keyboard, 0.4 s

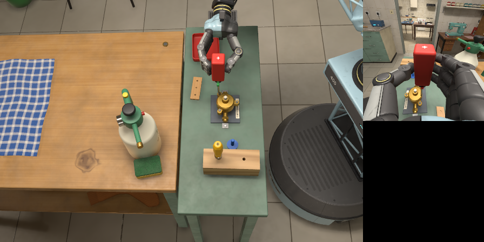R 28 1066 721, -11 23 -97, -99 0 11, 36, tips 0 -31 175, 30 28 178, 0 28 178, -30 28 178. Camera 1315, -8 89 44, 100 9 0

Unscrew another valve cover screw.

> d4 f3 w14 x15
